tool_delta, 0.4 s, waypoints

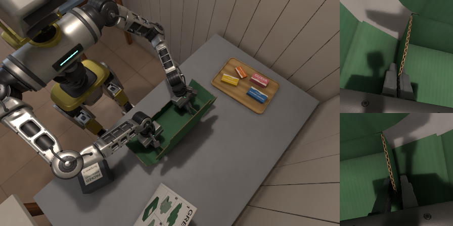R -67 894 208, 23 95 -22, -68 0 -73, 17. L 101 898 385, 41 82 -40, -70 0 -71, 2. Base. Camera 926, 0 92 38, 100 0 0

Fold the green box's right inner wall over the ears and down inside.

R506499482500500499505 L498499503500500500498 B500500500
